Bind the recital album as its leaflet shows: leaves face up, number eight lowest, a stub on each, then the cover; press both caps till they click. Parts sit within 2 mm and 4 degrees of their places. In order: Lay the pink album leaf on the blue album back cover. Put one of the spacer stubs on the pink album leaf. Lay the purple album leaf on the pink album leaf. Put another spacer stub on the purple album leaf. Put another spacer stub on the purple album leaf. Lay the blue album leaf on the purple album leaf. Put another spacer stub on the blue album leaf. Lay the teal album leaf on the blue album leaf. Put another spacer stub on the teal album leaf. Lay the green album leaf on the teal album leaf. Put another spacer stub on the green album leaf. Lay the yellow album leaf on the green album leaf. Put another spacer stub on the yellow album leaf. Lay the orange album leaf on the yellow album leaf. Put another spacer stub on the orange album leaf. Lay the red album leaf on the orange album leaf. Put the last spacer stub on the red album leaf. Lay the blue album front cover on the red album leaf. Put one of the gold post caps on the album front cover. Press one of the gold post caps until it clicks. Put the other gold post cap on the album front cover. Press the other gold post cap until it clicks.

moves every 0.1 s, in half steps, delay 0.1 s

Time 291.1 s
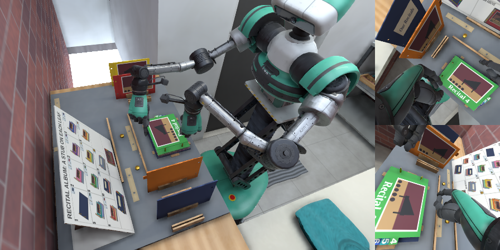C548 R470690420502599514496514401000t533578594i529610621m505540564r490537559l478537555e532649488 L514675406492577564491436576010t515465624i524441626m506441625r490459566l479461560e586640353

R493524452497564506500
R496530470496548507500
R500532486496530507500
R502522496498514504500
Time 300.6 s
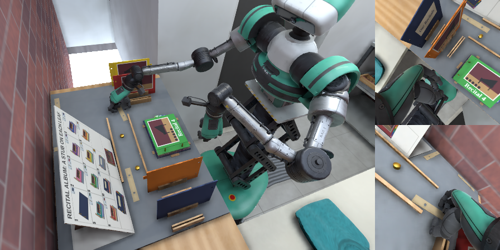C548 R436712458500600500412500452019t517523607i517570607m506544575r490540566l479539559e535655501 L531667397492576564491436576010t515465624i524441626m506441625r490459566l479461560e601632339

hold
Rt499500500i499501501
hold
hold
Rt500505500i500496501
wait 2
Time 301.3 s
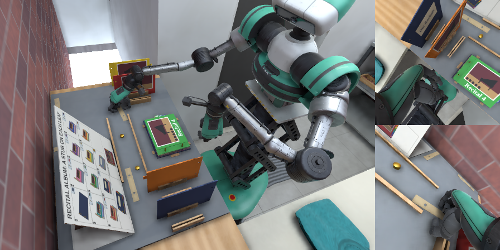C548 R436712458500600500412500452018t517524606i517570607m506544575r490540566l479539559e535655501 L531667396492576564491436576010t515465624i524441626m506441625r490459566l479461560e601632339

Rt501502500i501495500
hold
Rt500502500i500496501
Rt500502500i500496501
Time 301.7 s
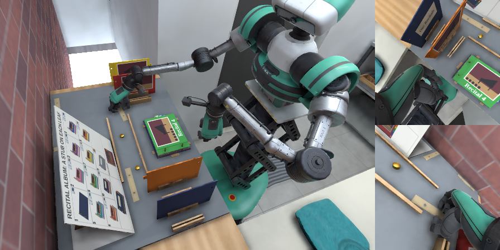C548 R436713458500600500412500452011t517529606i518565607m506544575r490540566l479539559e535655501 L531667396492576564491436576010t515465624i524441626m506441625r490459566l479461560e601632339

Rt500502500i500496501
Rt500503500i500495500
Rt500501499i500498499m500500499r500500499
Rt501504497i501495497m500500497r500500497l500500498
Rt501507496i501493496l501500497
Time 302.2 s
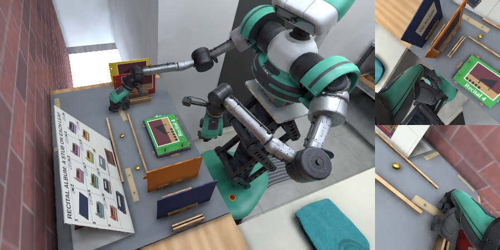C548 R436712458500600500412500452009t517530607i518563608m506544574r490540566l479539559e535655501 L531667396492576564491436576010t515465624i524441626m506441625r490459566l479461560e601632339

Rm500500497r500500497
Rt501507497i502492497m500500497r500500497l501501497
Rm500500497r500500497
Ri501492497m500500497r500500497l500500498
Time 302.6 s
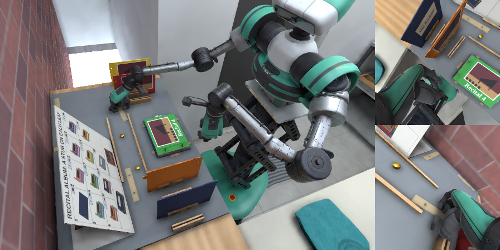C548 R436713458500600500412500452008t518530606i518563607m507544570r490540562l479540555e535655501 L531667397492576564491436576010t515465624i524441626m506441625r490459566l479461560e601632339

Rm500500497r500500497l500500498
R503500500 L496492498501508504500
R501494501m500500497r500501498l500501498 L490480496504522516500
R501486501 L483468491506536530500
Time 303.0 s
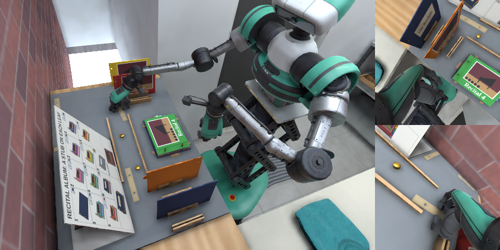C548 R436712458500600500412500452008t518530606i518563607m507544566r490540559l479540553e535655501 L530666396493576565497435576010t515465624i524441626m506441625r490459566l479461560e601632339

R503480500m500500497r500501498 L480462488508550540500
R503476500 L479460487507556548500
R503476500m500501498r499501499l500501499 L478460488507558551500
R506476494500496500500 L479464490506558552500
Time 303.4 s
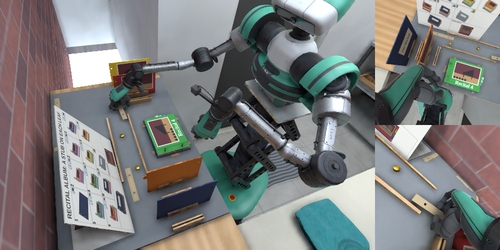C548 R437709458500600500412500452008t518530607i518563608m507544563r490541557l479541552e535655502 L526658394496570571544437565010t515466624i524441626m506441625r490459566l479461560e609630335

R512478489499492499500 L479468490504556554500
R519478482500490497500r500502499 L479472490503552558500
R526480475500486497500 L482476490502550559500
R535484470500480497500 L483480491497548561500e540506495
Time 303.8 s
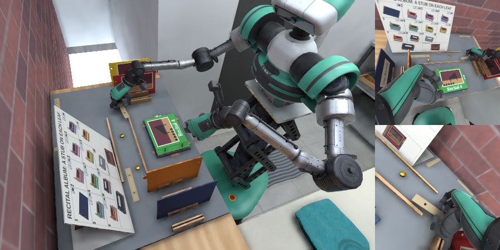C548 R440704455501600501415501447009t518530607i518563608m507545562r490543556l478542551e535656503 L521652392497567574586464535010t515466624i524441626m506441625r490459566l479461560e619631332

R538486467500478497500 L483486491496544562500
R538488467502478496500 L485492493493538562500
R539490466502476496500 L490498496492534561500
R539492466500474497500 L493502498487530559500
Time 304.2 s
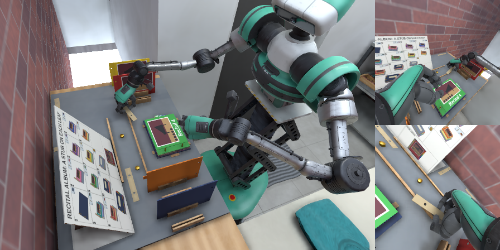C548 R448702448503600502425503434009t518530607i518563608m507545562r490543556l478542551e537658503 L518649390490568572599510505010t515466624i524441626m506441625r490459566l479461560e626633332

R539494466500474497500 L494508500482526559500
R539496466502476496500 L500514503475524557500
R539496466503476497500 L504518507468522559500
R539496466501474499500 L507520510459520559500
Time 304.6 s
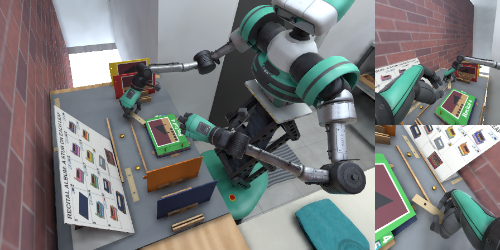C548 R456701440504600504439506421009t518530607i518563608m507545562r490543556l478542551e538659502 L516652390472572564585549482010t515466624i524441626m506441625r490459566l479461560e630640335

R542496466500472497500 L510522513451518555500
R542496466501474499500 L514520517444518551500
R540496467501474499500 L515518519440516544500e516498499
R540496467501474499500 L515518519435512540500
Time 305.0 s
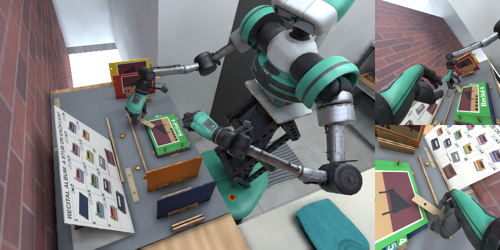C548 R465701433504600506457507410009t518530607i518563608m507545562r490543556l478542551e539660500 L518657392449576540556565449010t515466624i524441626m506441625r490459566l479461560e634647338

R540498467500474500500t499507496 L517516517433510537500
R542496466500474500500 L517514517430510531500
R542494466500472500500 L515512519429510527500
R539494466500474500500 L515512519429508524500
